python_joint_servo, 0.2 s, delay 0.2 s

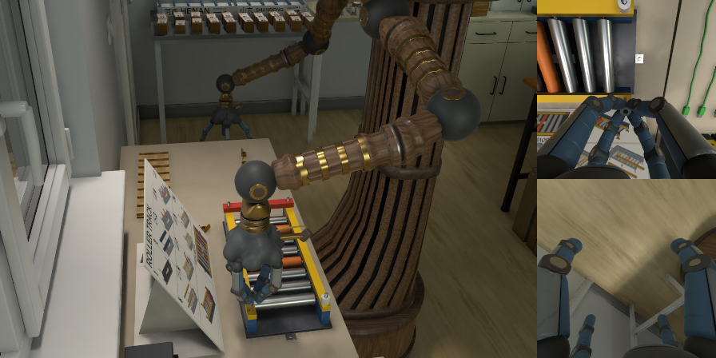R joints 101 46 -112 77 47 -65 -96, 417 -620 560, 0 0 -100, 0 100 0, 195, tips 0 -110 179, 109 0 179, 0 109 179, -109 0 179. L joints 96 82 -105 93 81 -76 -43, 477 728 896, 0 0 -100, -73 68 0, 14, tips 0 15 180, 17 0 179, 0 -18 180, -16 0 179. Torso joints 383. Base. Camera 616 1667 1753, -15 -85 -51, -99 15 3
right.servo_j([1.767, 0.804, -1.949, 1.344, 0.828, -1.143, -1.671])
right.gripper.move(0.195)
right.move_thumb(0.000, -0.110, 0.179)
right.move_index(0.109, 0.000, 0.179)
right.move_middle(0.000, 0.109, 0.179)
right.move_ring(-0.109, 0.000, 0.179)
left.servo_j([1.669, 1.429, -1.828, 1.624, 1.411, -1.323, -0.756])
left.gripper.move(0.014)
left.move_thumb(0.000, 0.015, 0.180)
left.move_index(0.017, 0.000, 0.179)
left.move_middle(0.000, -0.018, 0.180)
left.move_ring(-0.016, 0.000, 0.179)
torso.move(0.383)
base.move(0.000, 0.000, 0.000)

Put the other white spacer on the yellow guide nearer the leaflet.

left.servo_j([1.664, 1.422, -1.831, 1.620, 1.405, -1.319, -0.752])
left.gripper.move(0.000)
left.move_thumb(0.000, 0.009, 0.176)
left.move_index(0.009, 0.000, 0.175)
left.move_middle(0.001, -0.006, 0.174)
left.move_ring(-0.010, 0.001, 0.175)
